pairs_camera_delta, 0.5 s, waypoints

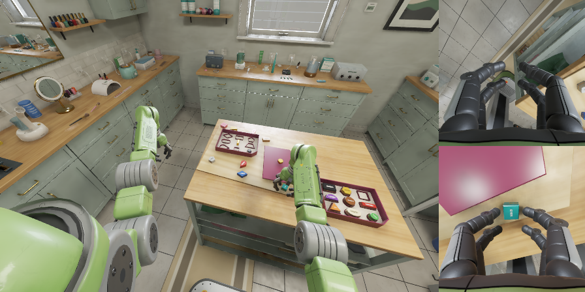R 318 211 799, -1 71 71, 82 41 -40, 37, tips 18 -27 147, 18 26 147, -18 26 146, -18 -26 146. L -301 53 859, 1 71 71, 88 -34 34, 22, tips 18 19 147, 18 -19 146, -18 -19 147, -18 19 147. Base. Head 15 45. Camera 749, 0 -70 -71

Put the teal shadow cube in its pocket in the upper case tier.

R: position x=+0 y=+0 z=+0 rotation rx=+0.1 ry=+0.0 rz=+0.0 grip=-15 thumb thumb_x=+0 thumb_y=+9 thumb_z=+0 index index_x=+0 index_y=-8 index_z=+0 middle middle_x=+0 middle_y=-6 middle_z=+0 ring ring_x=+0 ring_y=+6 ring_z=+0 | L: position x=+1 y=+0 z=+1 rotation rx=-0.1 ry=-0.3 rz=-0.2 grip=-1 thumb thumb_x=+0 thumb_y=+0 thumb_z=+0 index index_x=+0 index_y=+0 index_z=+0 middle middle_x=+0 middle_y=+0 middle_z=+0 ring ring_x=+0 ring_y=+0 ring_z=-1 | base forward=+0 left=+0 turn_left=+0.0
